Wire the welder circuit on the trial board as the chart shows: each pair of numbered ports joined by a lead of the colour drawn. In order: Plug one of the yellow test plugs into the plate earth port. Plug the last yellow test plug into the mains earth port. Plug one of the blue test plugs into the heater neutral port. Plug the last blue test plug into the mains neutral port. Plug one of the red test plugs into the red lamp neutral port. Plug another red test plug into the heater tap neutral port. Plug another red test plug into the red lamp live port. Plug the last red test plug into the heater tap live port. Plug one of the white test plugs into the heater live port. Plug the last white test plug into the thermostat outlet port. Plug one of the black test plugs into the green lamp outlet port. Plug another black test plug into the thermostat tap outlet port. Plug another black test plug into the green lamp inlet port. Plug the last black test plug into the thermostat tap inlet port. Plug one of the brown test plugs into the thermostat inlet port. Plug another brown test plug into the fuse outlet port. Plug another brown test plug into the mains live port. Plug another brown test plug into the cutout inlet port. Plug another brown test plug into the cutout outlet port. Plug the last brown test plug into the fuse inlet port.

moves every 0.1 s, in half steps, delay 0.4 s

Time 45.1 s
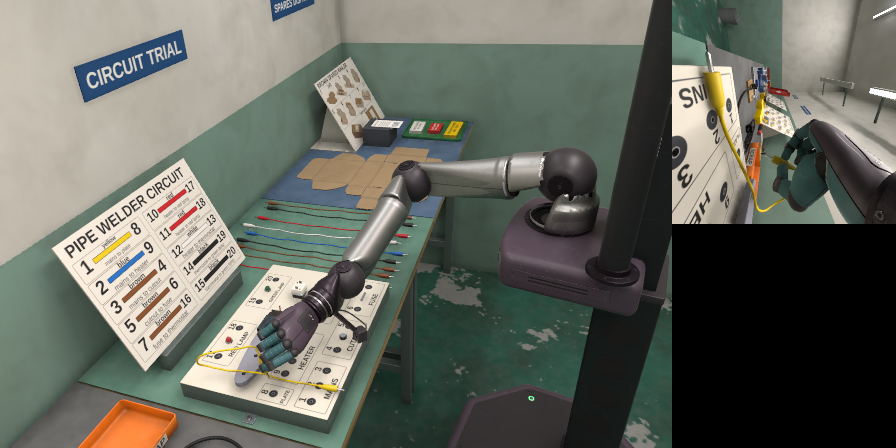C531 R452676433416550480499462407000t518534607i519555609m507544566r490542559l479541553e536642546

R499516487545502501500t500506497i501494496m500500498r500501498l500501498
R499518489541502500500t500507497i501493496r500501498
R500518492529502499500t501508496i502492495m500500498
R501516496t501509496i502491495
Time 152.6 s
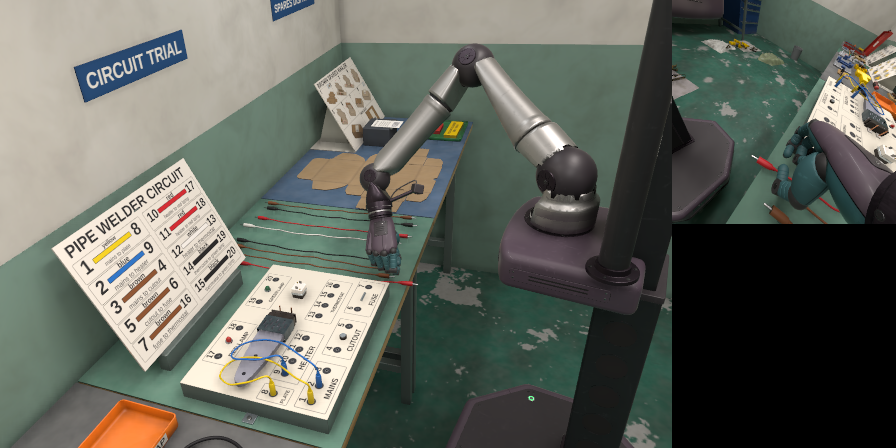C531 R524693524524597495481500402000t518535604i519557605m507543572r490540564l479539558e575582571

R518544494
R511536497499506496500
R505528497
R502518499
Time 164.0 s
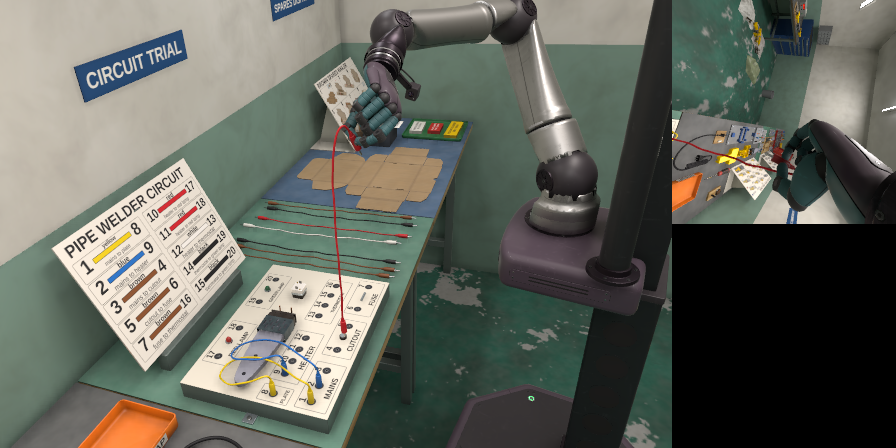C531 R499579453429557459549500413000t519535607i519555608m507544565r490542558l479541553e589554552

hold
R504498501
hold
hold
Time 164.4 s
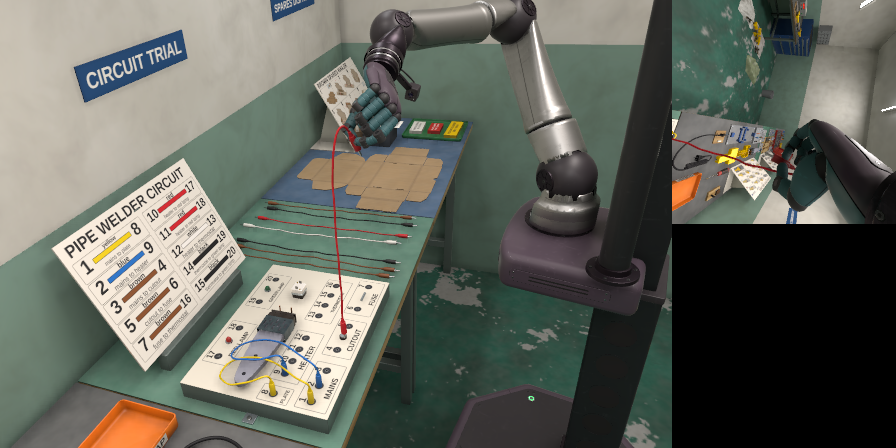C531 R499579453429557459549500413000t519535607i519555608m507544566r490542558l479541553e589554552

hold
R504536499
R502572499
R487596503
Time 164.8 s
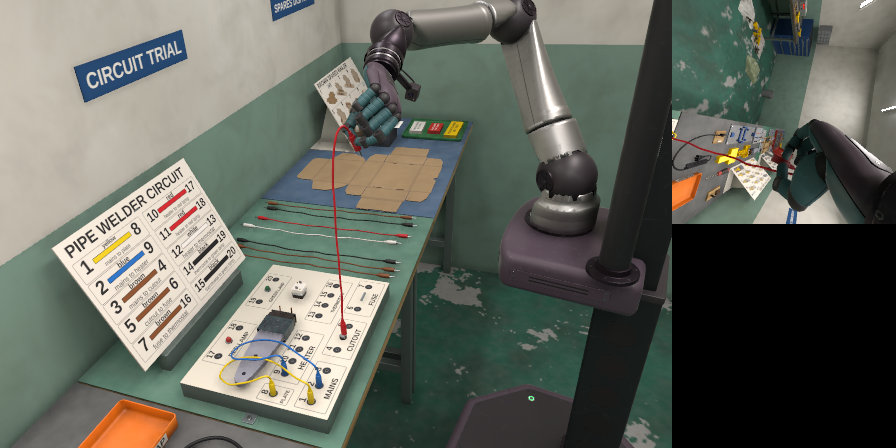C531 R499579453429557459549500413000t519535607i519555608m507544566r490542558l479541553e589554552

R467592510
R437578519500504500500i501496498r500500501l500500501
R416566524500512500500t500504498
R411552527500524500500e461504484
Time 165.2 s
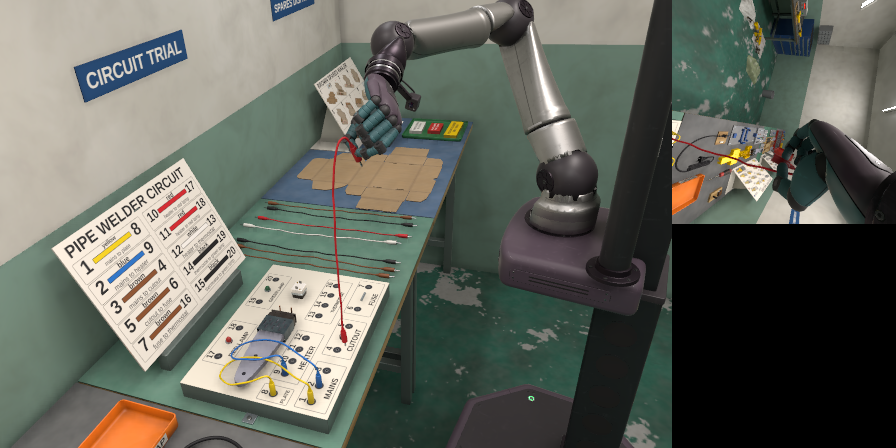C531 R499588453429557459549500413000t519535607i519555608m507544566r490542558l479541553e586557554

R420542523500536502500r500500499l500500499
R437534519500544502500t501505498i501495498m500501499
R449528516501548502500t501505497i501494497m500501498r499501498l500501498
R455526516501548502500t501506497m500501498r499501498
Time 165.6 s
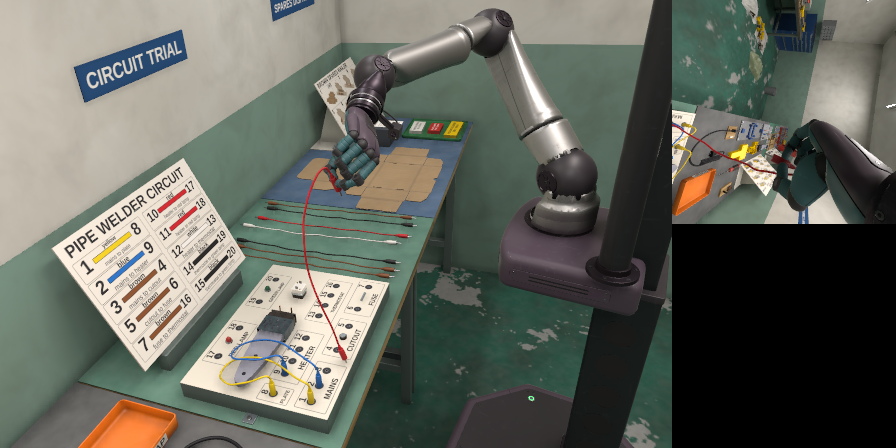C531 R486600456427557463545499411000t518535607i519555608m507544566r490542559l479541554e577562555

R455524514501550504500i501494496m500500498
R453528513499550504500t500507497r500500498l500500499
R447532514499550504500
R439544514500548502500
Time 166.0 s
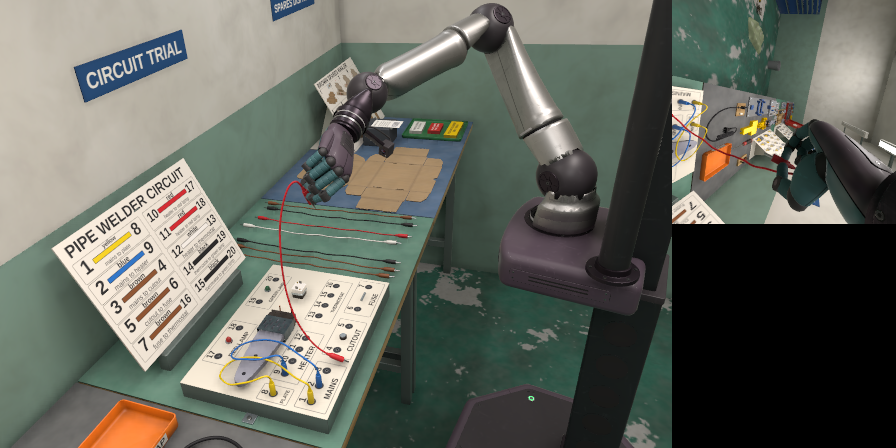C531 R475606460419557483521500402000t519535606i519555608m507545564r490543557l478542552e578556548

R429554513500546502500
R419570509499538504500
R414582505501530504500
R413596503499518504500
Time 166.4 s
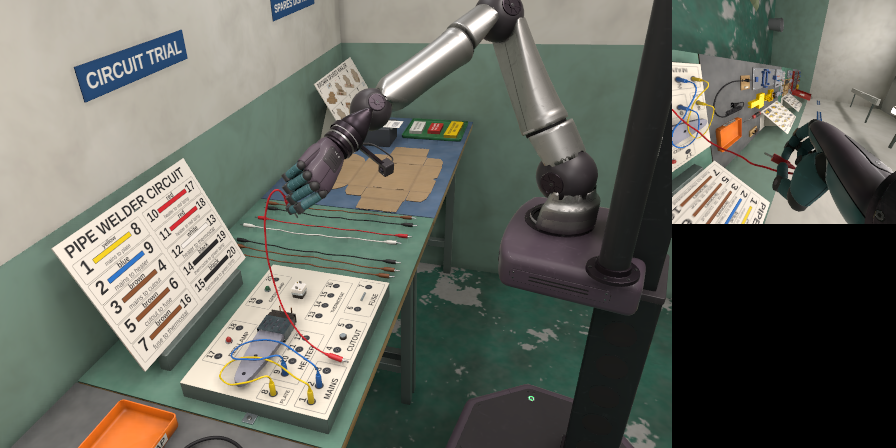C531 R466612463417556506493500400000t519535606i519555608m507545563r490543556l478542551e577548534

R414602499
R416608498495504503500
R419612494489500503500e385618539
R422614491482500506500e389646563
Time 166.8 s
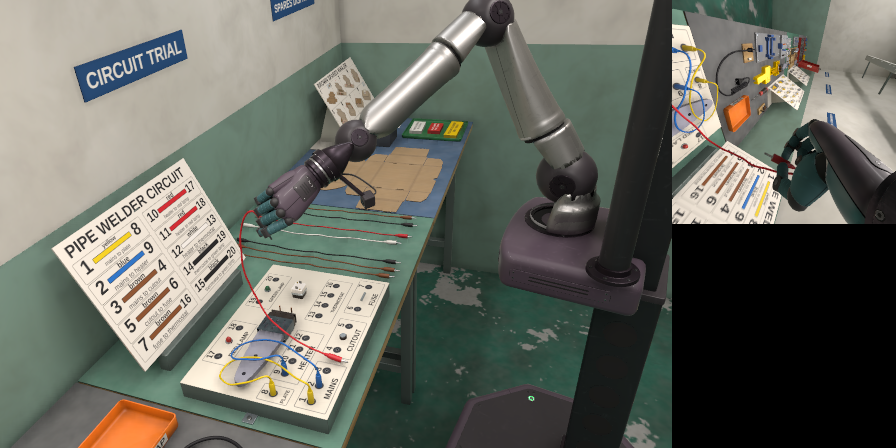C531 R452625464419555521475500403000t518535606i519555608m507545563r490543556l478542551e564550521

R424616489475500508500
R426614490469500509500
R429614488465500510500
R438608493467500510500
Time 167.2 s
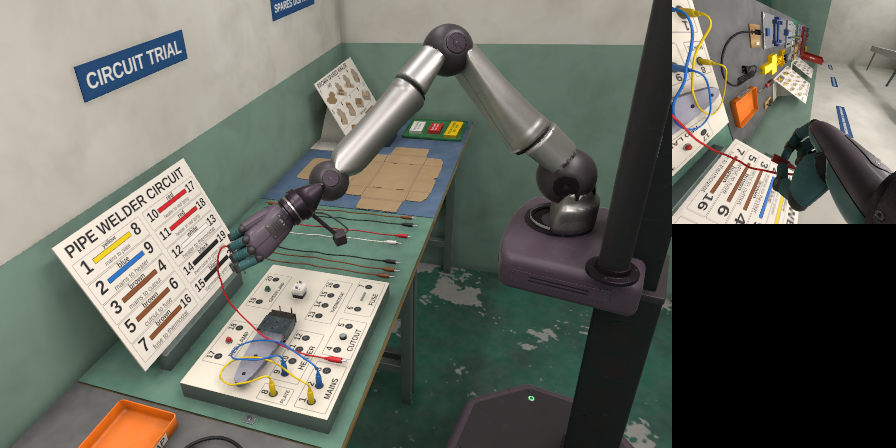C531 R437644463419555519474495404000t518536606i519555608m507545563r490543556l478542551e546567525

R450602496473502510500
R469580501482502508500
R487558503
R497532503t501505497i501494497m500501499r500501500
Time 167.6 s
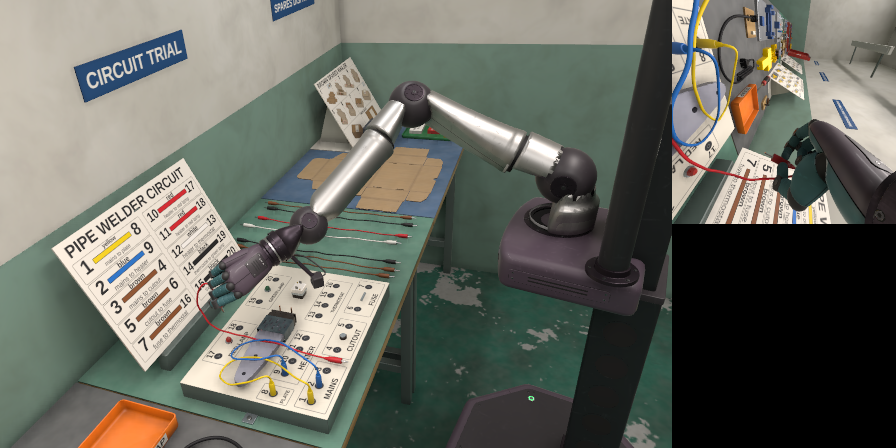C531 R425663460416554510474477406000t518536606i519555608m507545563r490543556l478542551e532600537

Rt501503498i500496498
Rt500503499m500500501r500500501l501500501
Ri500497499m500499503r500499502l501499502
Rr500499502
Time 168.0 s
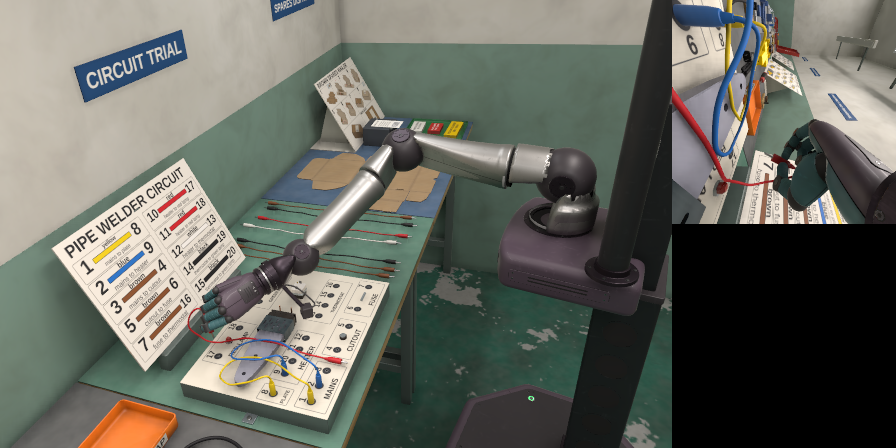C531 R421675460415552506474469408000t519535606i519555608m507545563r490543556l478542551e530621540

Rm500499502r500499502l500499502
hold
hold
R502496500
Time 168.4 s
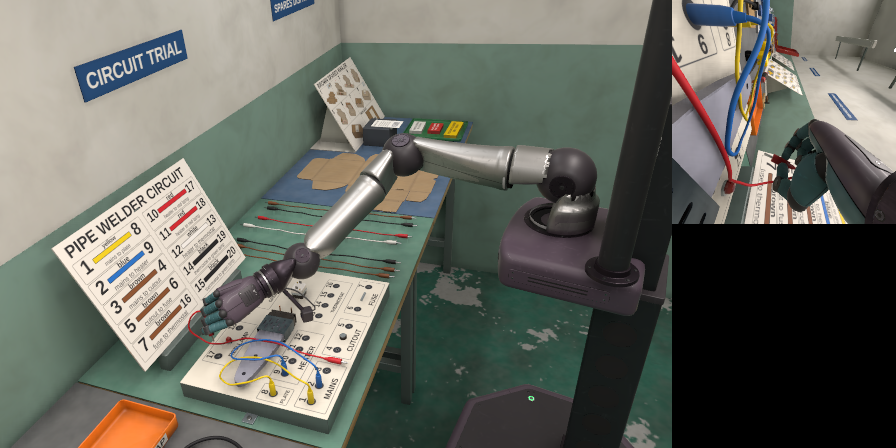C531 R421676460415552506474469409000t518535607i519555609m507544565r490542558l479541553e530623541

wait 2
R501504494511498497500t501504498i501496497
R499512489524498494500r500500499l501501499
R497516487533500490500t501505498i501495497m500501499
R496518491535502490500t501506497r500501498l500501499
R496518493535502490500i501494497m500501498l500500499
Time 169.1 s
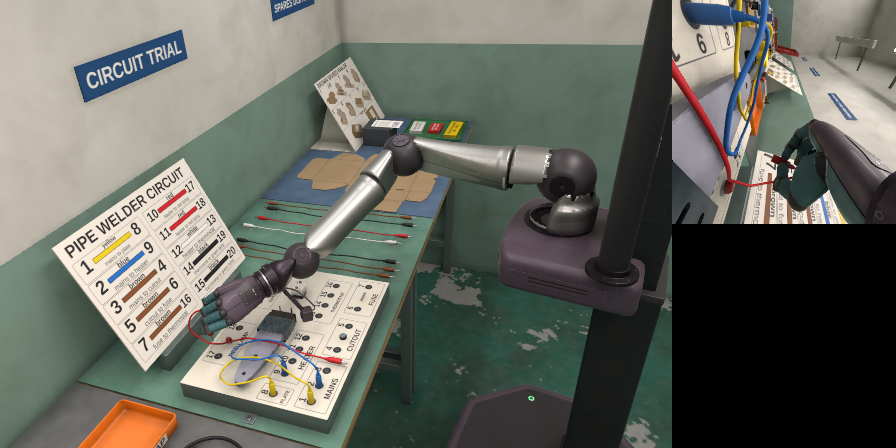C531 R421676460415552506475470408000t518535607i519555609m507544566r490542559l478540554e530622540

R497520495531502491500t500507496i501493496r500501498l500500499
R499518496522500495500t501508496i502492495
R500514498t501509496i502491495m500500499l500501499
R502510500504500499500t501508497i502492496
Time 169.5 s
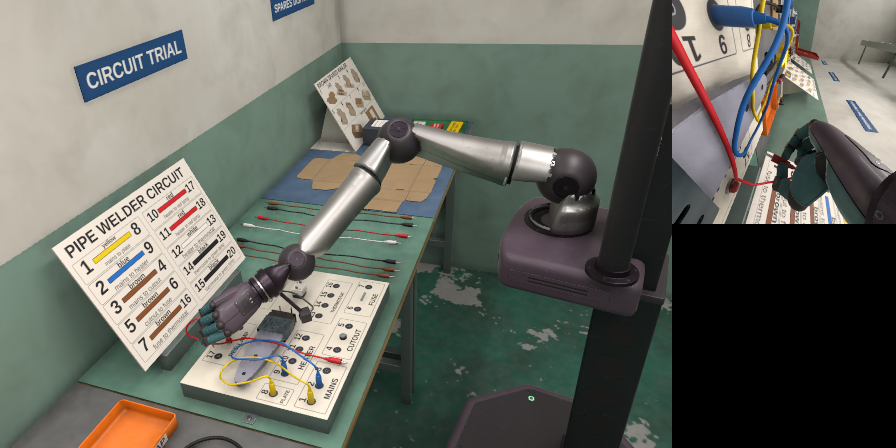C531 R420680458418554516474489404000t519535606i519555608m507545565r490542557l478541552e526606526

Rt500505498i500494497
Rt500504498i500495497
Rm500500501l501499501
Rr500500501
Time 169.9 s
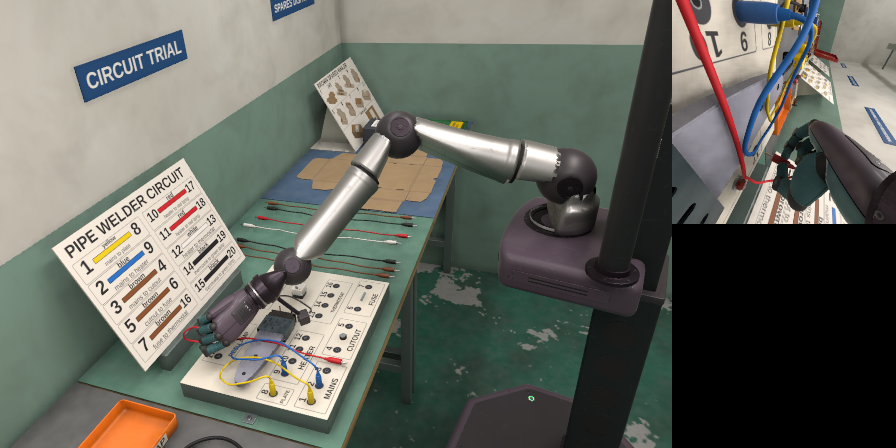C531 R419682458419554522474499404000t519536606i520555608m507545563r490543556l478542551e525602518

hold
R503498503
R505500505
R507504506e501506511
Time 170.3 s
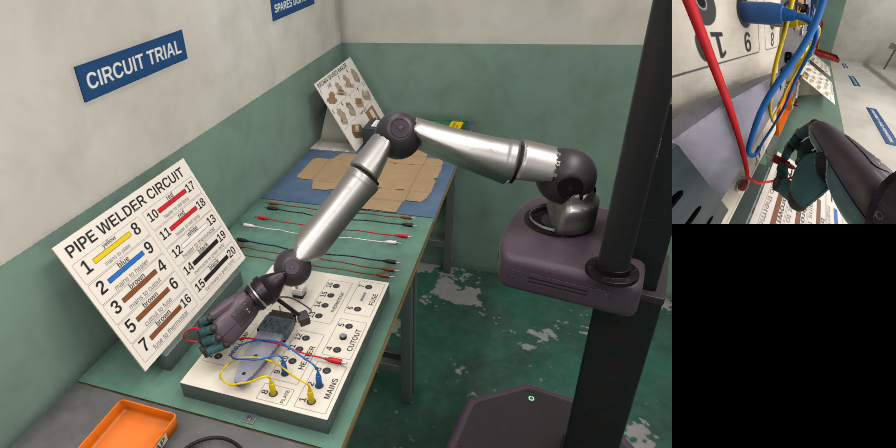C531 R419683458419554522474499404000t519535607i519555608m507545564r490543557l478541552e525602518

R509506504e498510508
R508508502e499510506
R508508500e498510501
R507508498e496512499
R509508498e498508500
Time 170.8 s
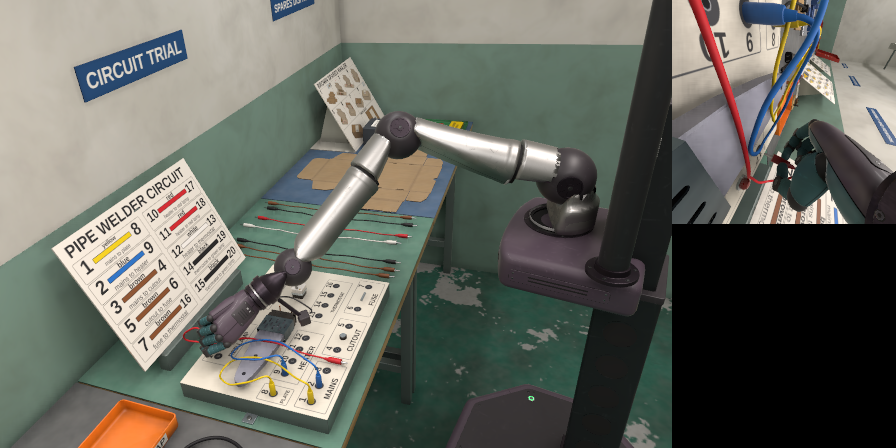C531 R420683459419554522474499404000t519535607i519555608m507545564r490543557l479541552e525602519

R508506500e498506500
R508504500e498506500
Re498506500
R506504500t501506498
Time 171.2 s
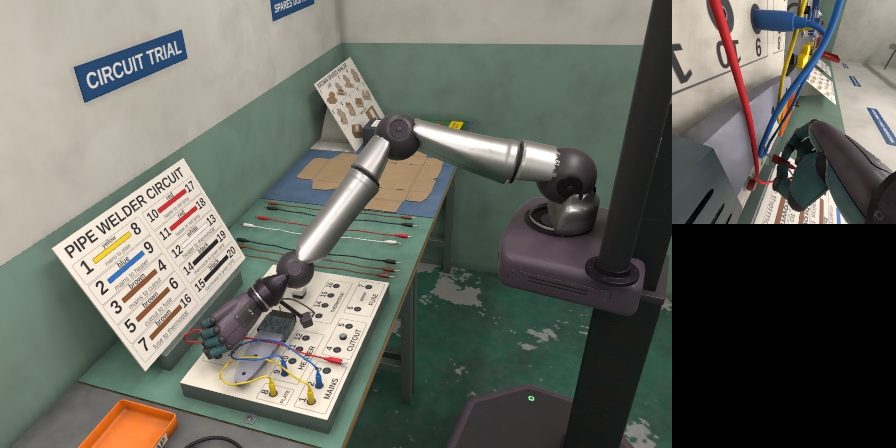C531 R421685458419555522474499404000t519535607i519555608m507545564r490543557l479541552e525603519

R506504500t501506497i501494496r500500499l500500499
R509504498t501507497i501493496m500500499
R511502499t501508496i501492495
R513502497t502509496i502491495l500501500
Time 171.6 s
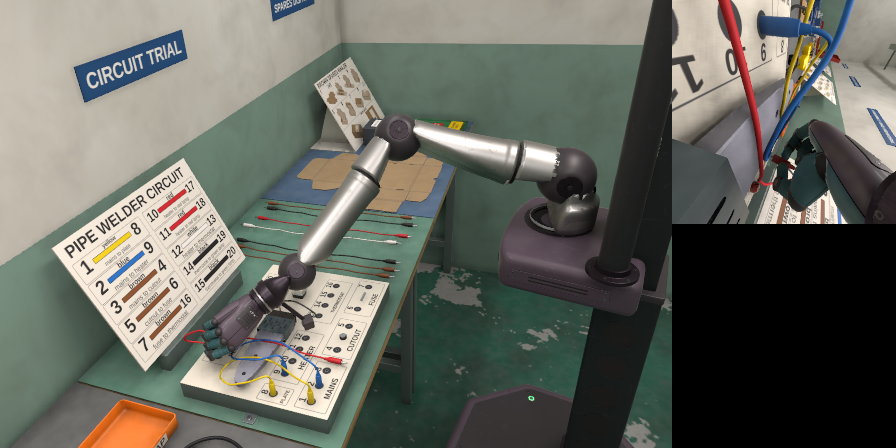C531 R421686458419554522473499404000t518535606i519555608m507545564r490543557l479541552e525604519

R513502497
R513502497
R513502499i501490493
R510502500
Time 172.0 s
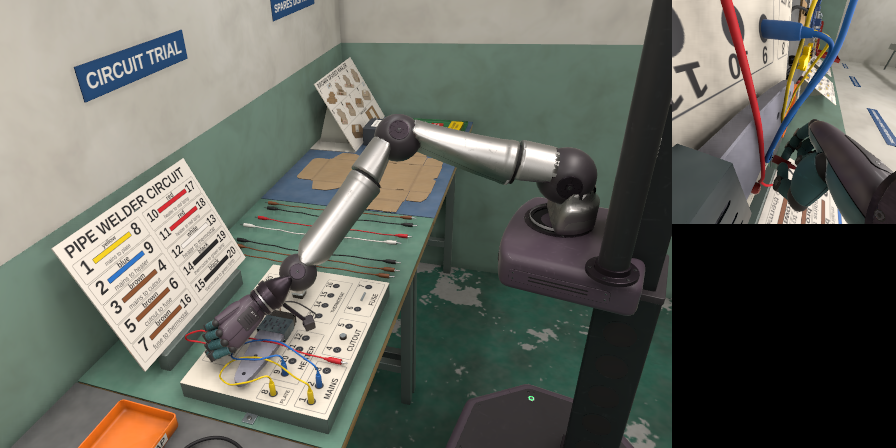C531 R422686458419554522473499404000t518536606i519555608m507545563r490543556l478541551e525603519

R508502502
R506502501
R501504502500500494500
R500506502498500485500
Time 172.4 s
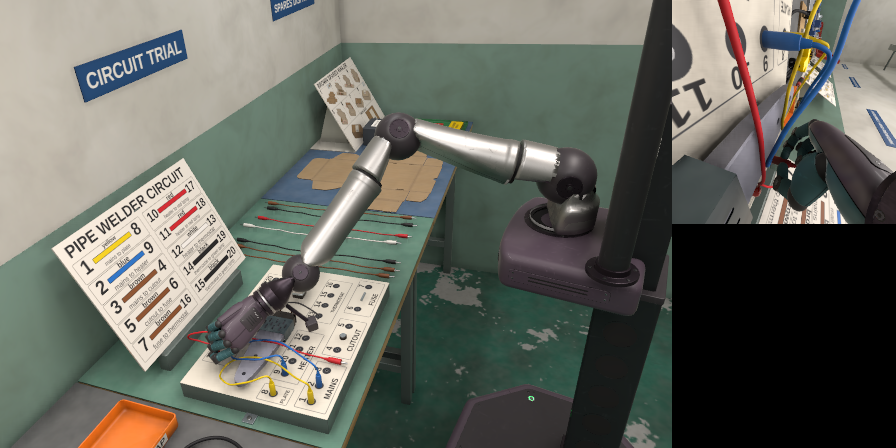C531 R424686458419554522474499404000t518535607i519555609m507545563r490543556l478542551e525603520

R498506500494500476500
R500506498491500469500
R502502499490500467500
R504500499490500465500
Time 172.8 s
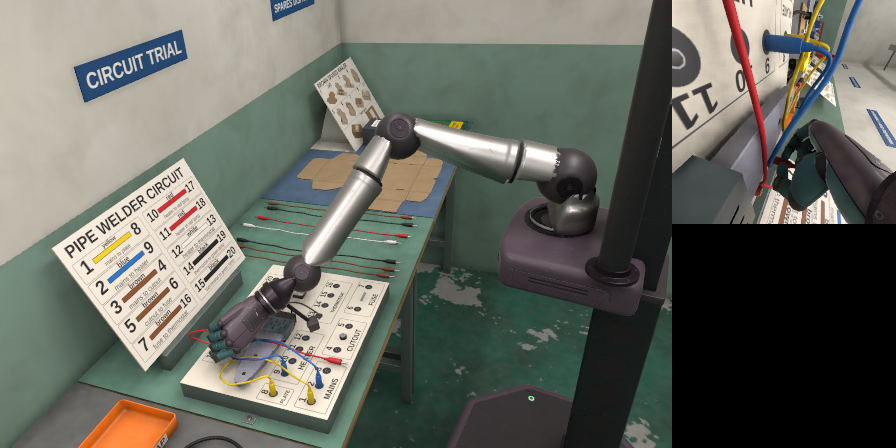C531 R424686458420555522473499404000t518535607i519555609m507545563r490543556l478542551e525602519

R504500501493500471500
R504500501494500482500
Rt500510495i502490495
hold
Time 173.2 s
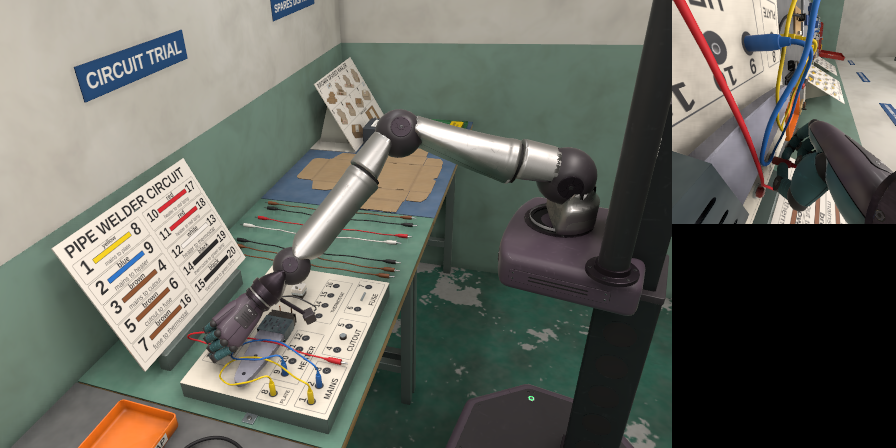C531 R424688458430569519473499404000t518535607i519555608m507545563r490543556l478542551e526599514

R504500501500500498500
hold
hold
hold
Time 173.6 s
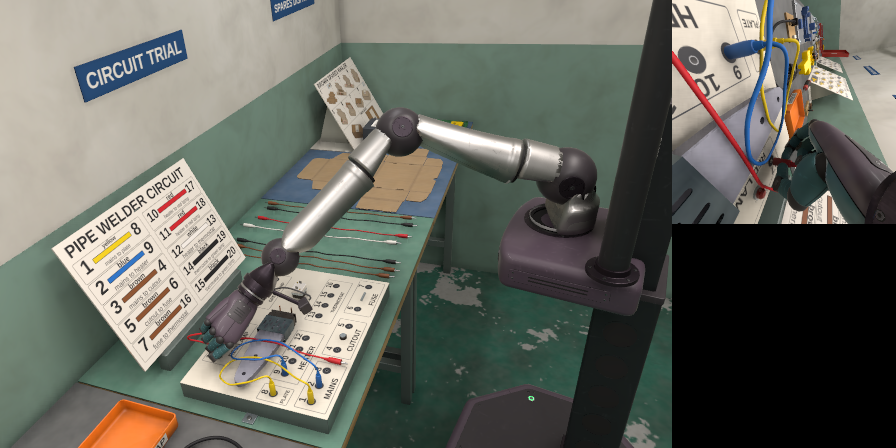C531 R424688457438576517473499404000t518535607i519556609m507545563r490543556l478542551e525598513

R504498501i502490494
Rt501506496i501494495m500500502r500500502l501499501
R504496501t500499500i499503498m500498507r500497504l501499503
R504496501499500498500t500493501i499509499m499500508r500498505l500498504
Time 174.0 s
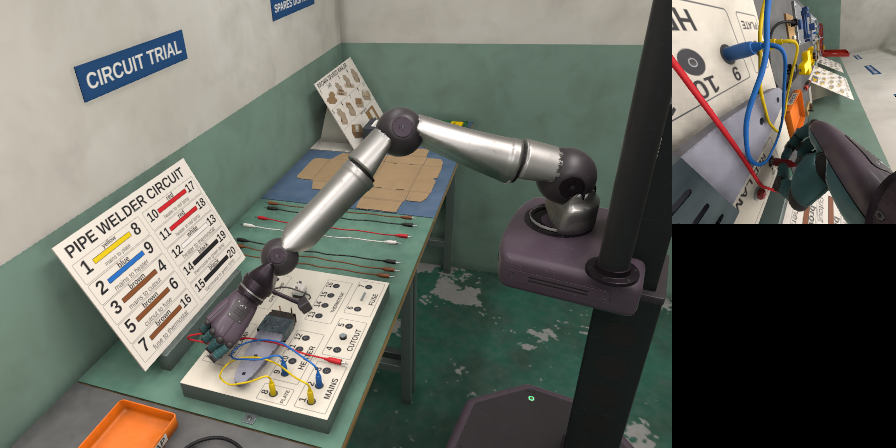C531 R424688457438577517473500404000t517535607i519556609m507545563r490543556l478542551e525598512

R501492502495504488500t500492502i499510500m499499504r500499505l501498507
R498490501491510477500i499507500m500500503r500500504l500499505
R496486501487514468500t500498499m500500506r500500504l500499504
R496484499486514466500m500500504r499500505
R496482501484514463500m500500503r499500505
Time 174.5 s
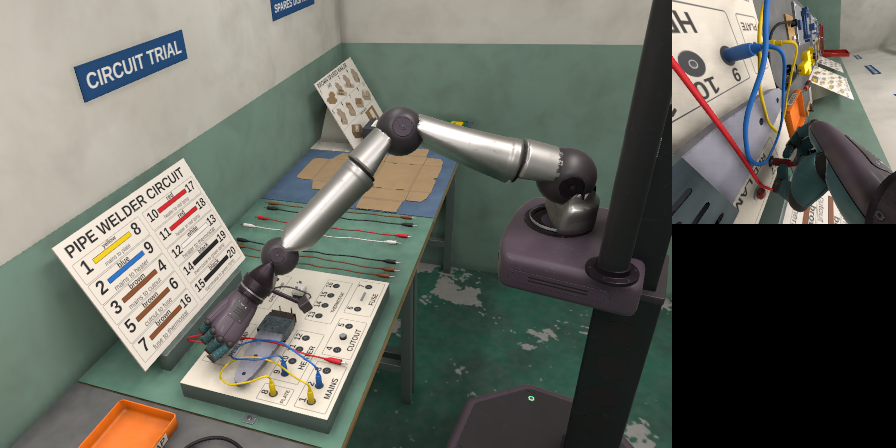C531 R424688458440578517473499404009t517530608i518563608m506544570r490541562l479540556e526597512

R495482503484516463500i500499500r499500504
R496482501484516463500m500501501r500500502
R495484503486516464500r500500499
R495484503486516464500
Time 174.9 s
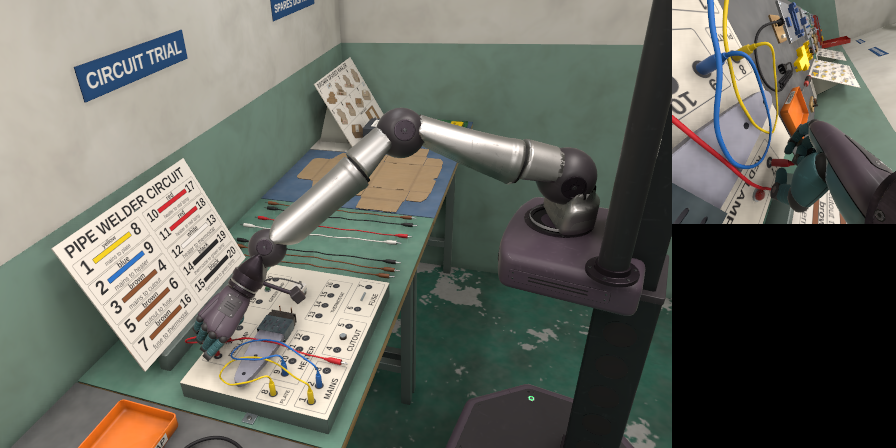C531 R424687457457589514465498406012t517528607i517566608m506543574r490540567l478539560e525596505

R495486503486514466500r500500498
R498490501490510475500r500500498
hold
Rm500500499
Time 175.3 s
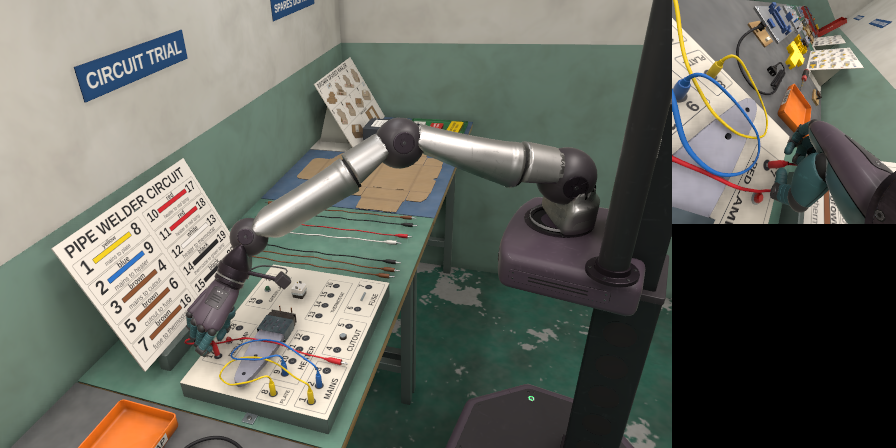C531 R424685457478597509457498410012t517528607i517566608m506544575r490540568l478539560e524601500

R504496501
hold
hold
R503500505t500505500i500495500
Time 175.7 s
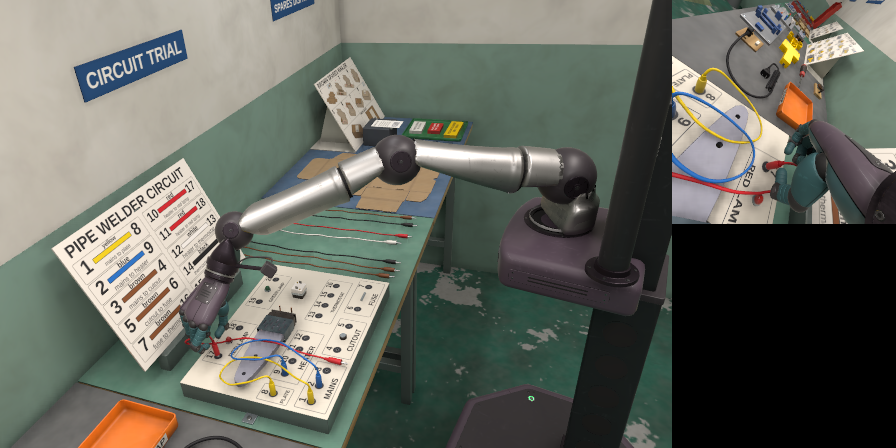C531 R423684457489599506453500412012t517528607i517566608m506544575r490540566l478539560e523607498

hold
R503502505i500495500
Rt500502500i500495500
Ri501495500
Rt500502500i501495500
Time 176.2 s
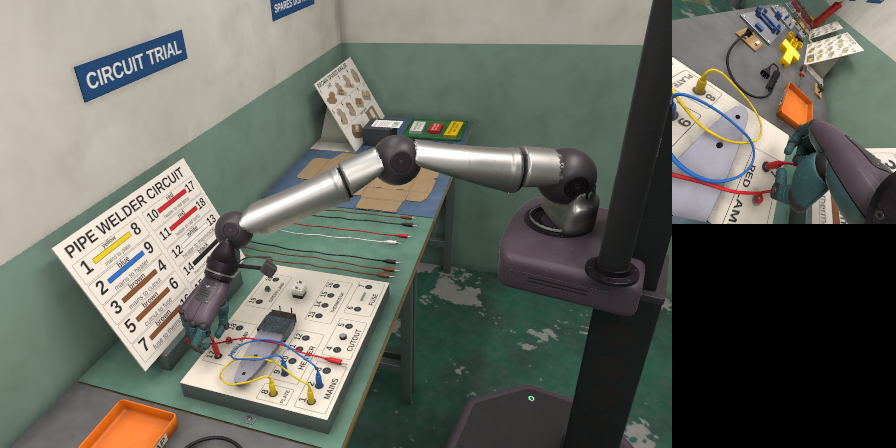C531 R424684458489599506453500412008t517530607i518563608m506544574r490540566l478539560e523607498

Rt500503500i500495500
Rt500503500i500495500
R506500500t500503499i500495499
R509502498t500499499i500499499
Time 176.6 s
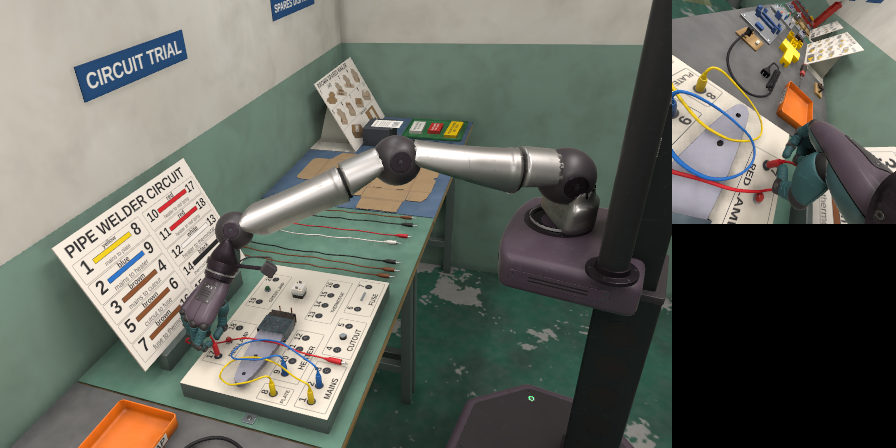C531 R424684458489599506453500412002t517534607i519557608m506544574r490540566l478539560e523607498

R511506499t501505497i501495497m500500499r500500498l501501498
R510510500t501510495i502490494m500500497r500500497
R504512501t502513493i503488492m500500497l501500497
R500514502m500500497r500500497l501500497
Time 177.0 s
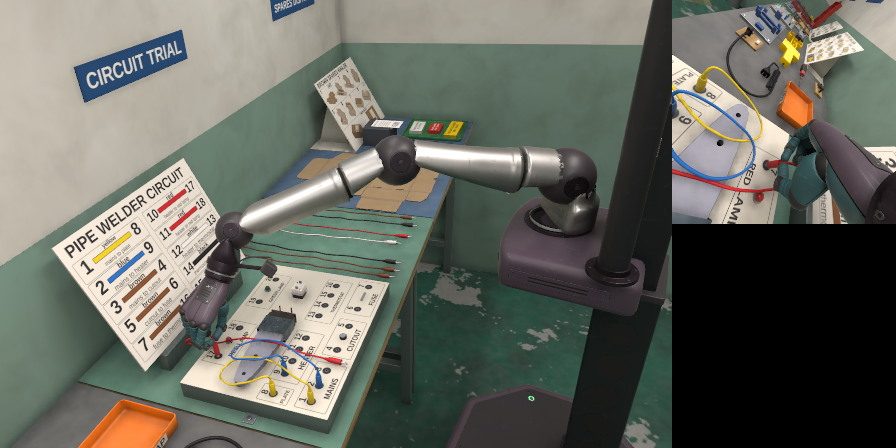C531 R424684458489599506453500412000t517536607i519553608m506544574r490540566l478539560e523607499

R500516500i502488493m500500497r500500497
R503514497m500500497r500500497l500500498
R507514496500500498500m500500497r500500497l500500498
R511516497
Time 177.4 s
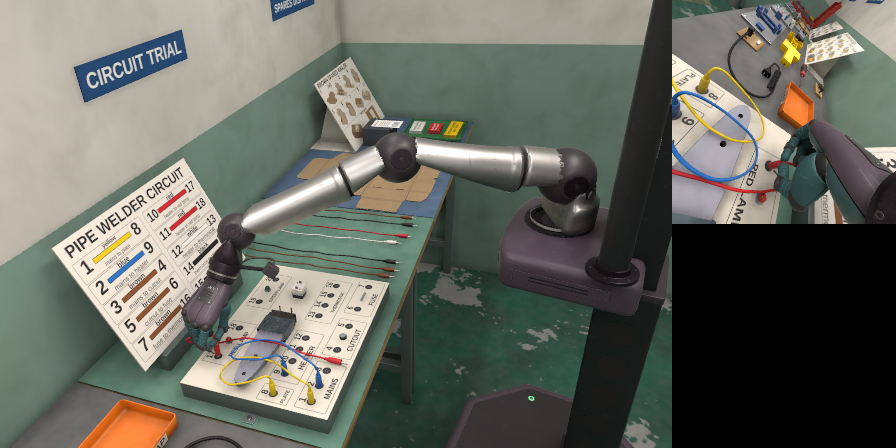C531 R424685458488599505452499412000t517536606i519553608m506544571r490540564l479539557e523607499

R512516501m500500497r500501497l500501498
R511516505
R508516508
R504516507t502512494m500501498r500501498l500501498
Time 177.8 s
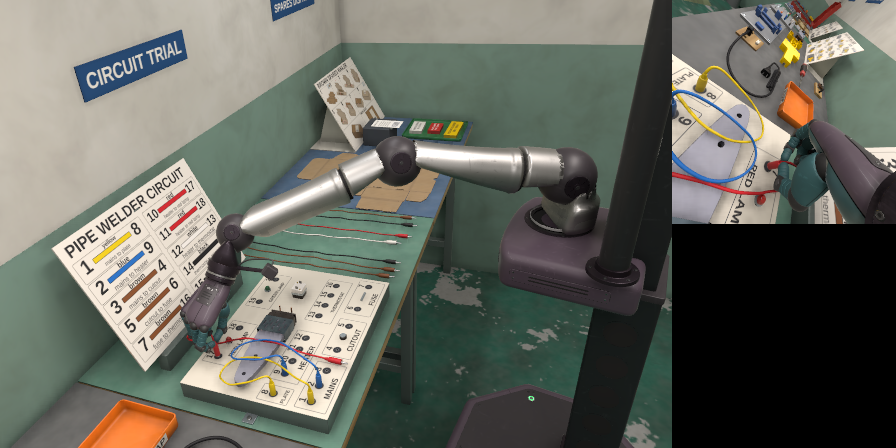C531 R424685457489599505452499412000t517536606i519553608m507544567r490540560l479539554e522608498

R503516505
R502514500
Rr500502499
hold
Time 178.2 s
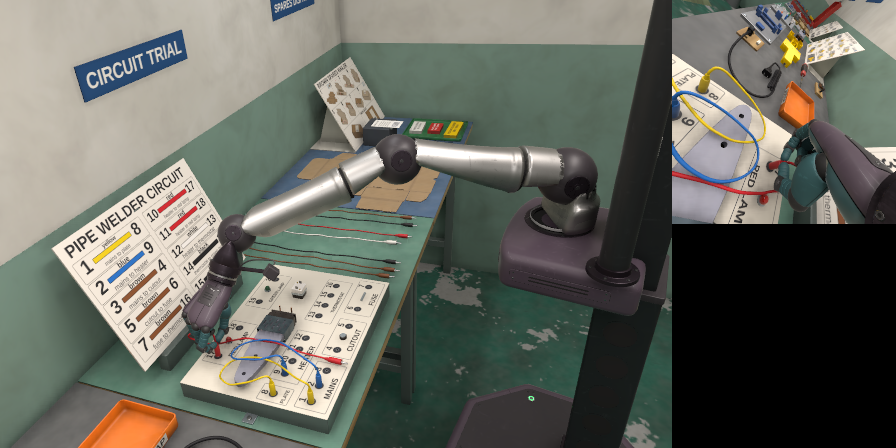C531 R424685457489599505452499412000t517536605i519553608m507544564r490541558l478540552e523607499

hold
R501508502
R499508504
R500508500
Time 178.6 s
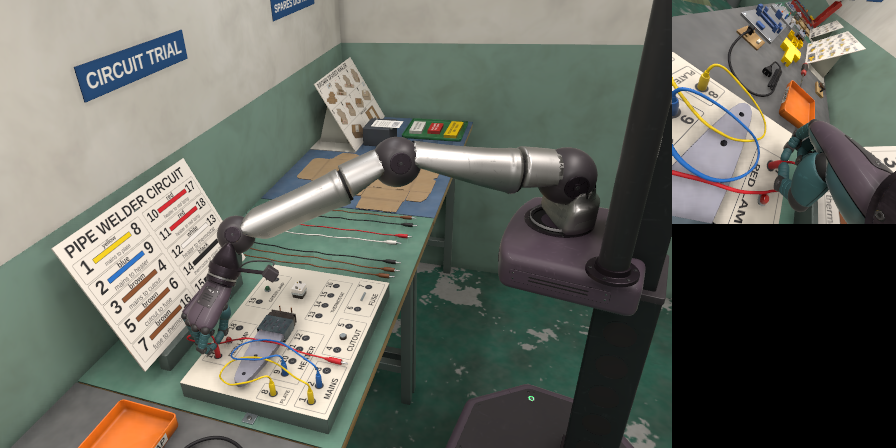C531 R424686457489599505452499412000t517536605i519553608m507545563r490543556l478541551e522608498

R503508497
R507508496
R511508497
R512508501
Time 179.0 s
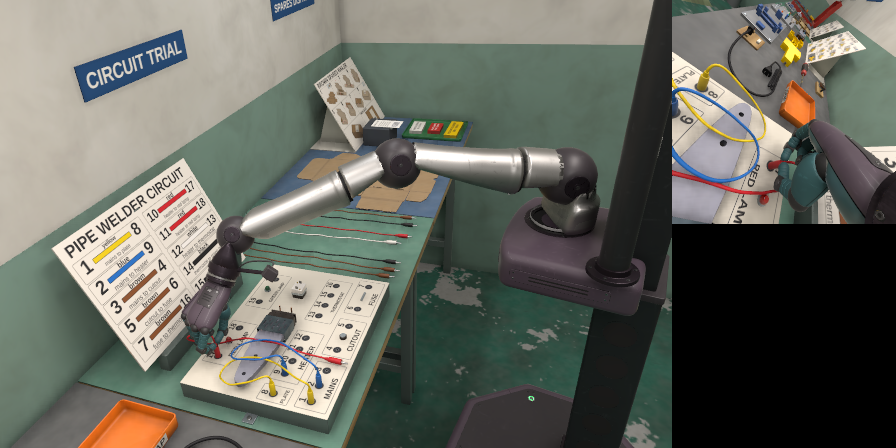C531 R424686457489599505452499412000t517536605i519553608m507545563r490543556l478541551e522609498

R513508505
R508508508
R506510510
R503510505
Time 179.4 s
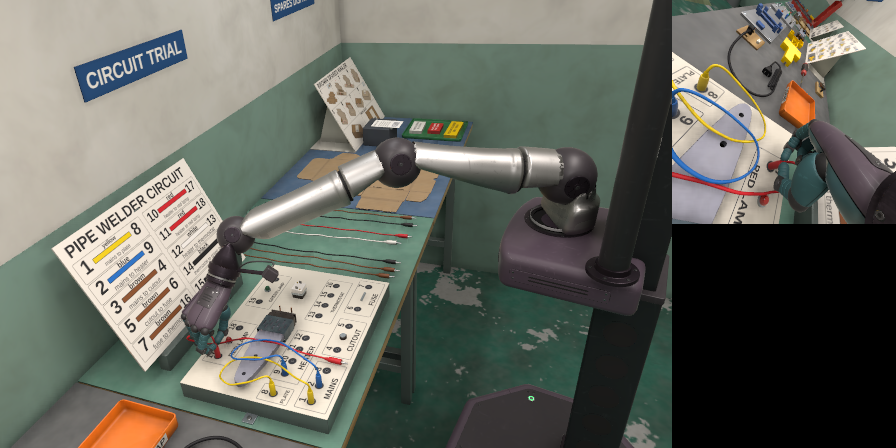C531 R424686457489599505452499412000t517536605i519553608m507545563r490543556l478541551e522608498

R502510500
hold
hold
hold
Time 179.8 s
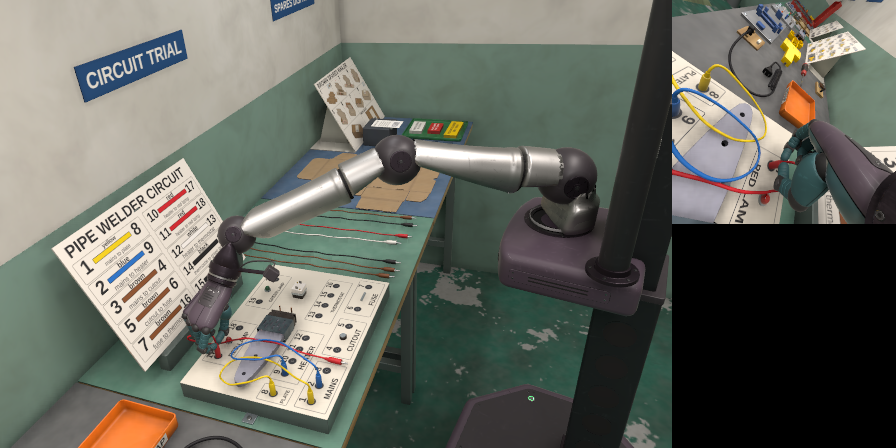C531 R424686457489599505452499412000t517536605i519553608m507545563r490543556l478541551e522607499

R506504501i502488492
R506500501t501508497i501493495m500499502r500499502l501500501
Rt500499500i499504498m500500506r500498506l501499505
Rt500493502i498512500m500498508r500499506l501497506
R504498501t500491502i498513500m500499509r500498507l501498506
R504496501t500492502i499509501m499500507r500499505l500499504
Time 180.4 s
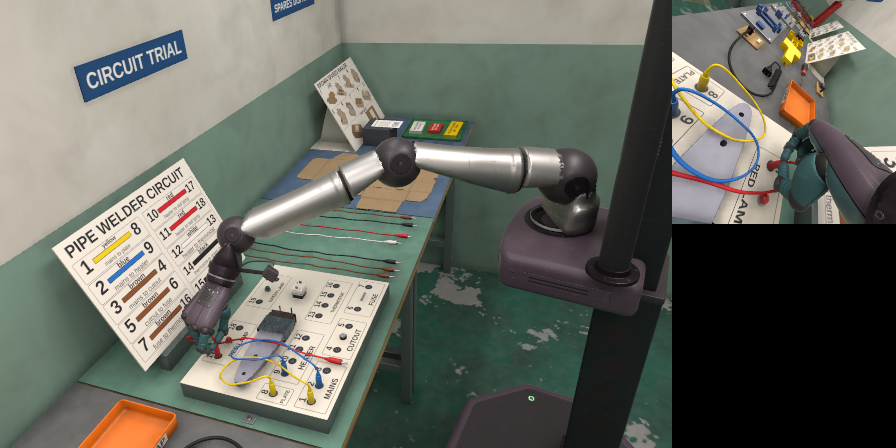C531 R424686457489599505452499412000t517536605i519553608m507545563r490543556l478541551e522608498

R504486501t500497500i500502500m499501506r500499503
R502474500t500500499
R502456500m500500503r500500501
R500440500
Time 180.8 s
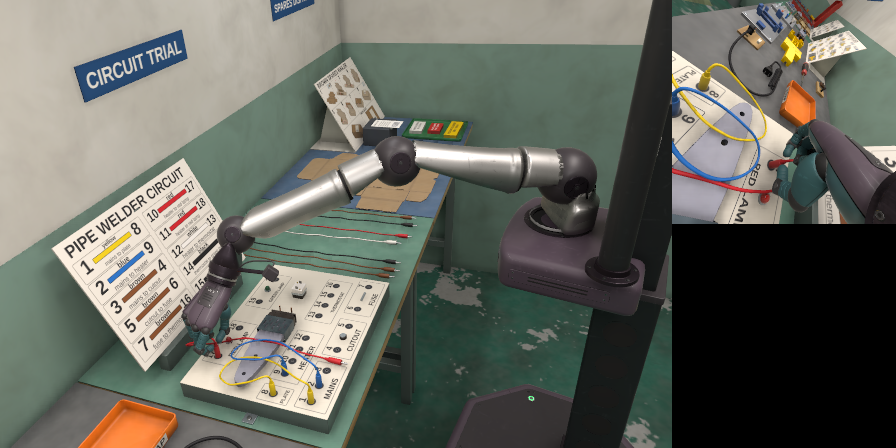C531 R424686458489599505452500412010t517529607i517565608m507543572r490540564l479539558e522608499

R502430500m500500499
R502428500
R502436500m500500498
R502450500
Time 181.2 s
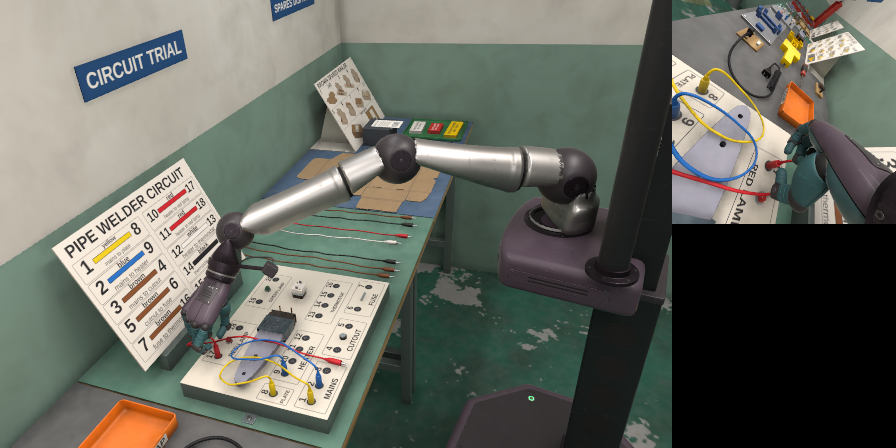C531 R424682458489599505452500412011t517528606i518566608m506544577r490540566l479539559e523604499

R502470500
hold
R504494501
hold
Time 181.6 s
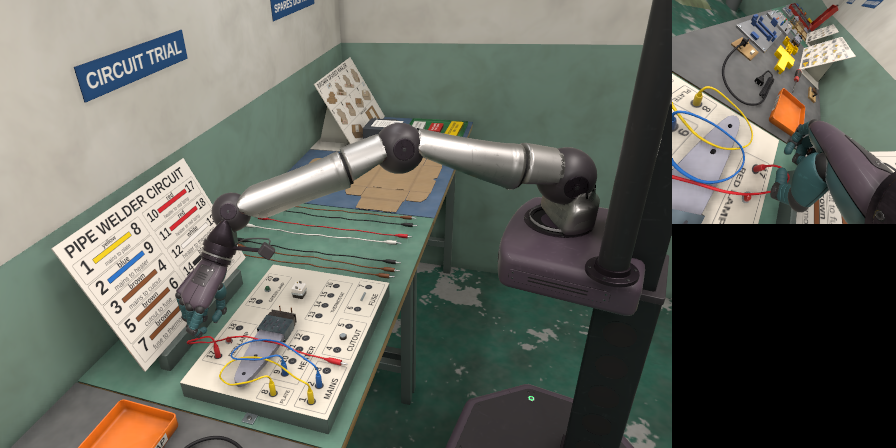C531 R424671457489599505452500412011t517529606i518565608m506544575r490540566l479539559e524599498

hold
hold
R525498498497498495500t500501500i500499500e506480500
R551498494494498490500e514454510
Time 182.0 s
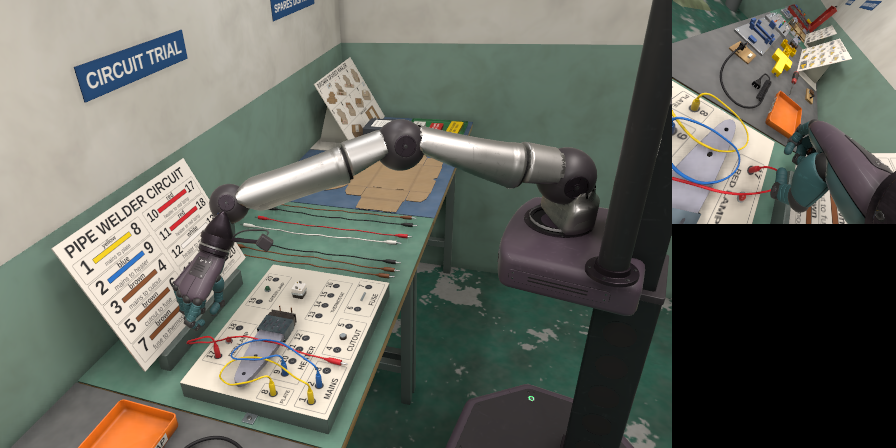C531 R424669457489599505452500412011t517529606i518565608m506544575r490540566l479539559e524599498

R589498489492496484500e525426525
R616500488489496479500e534416535
R634500484488496474500
R641500481486496472500
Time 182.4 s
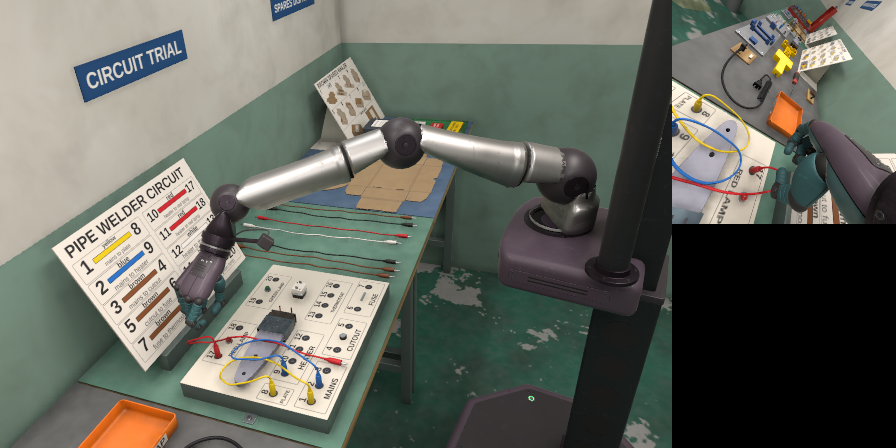C531 R427669457491600504453500412010t517529606i518565608m506544575r490540566l479539559e525596499

R643500482486494472500
R640504483486494472500
R630514483488494474500
R617530486489496479500
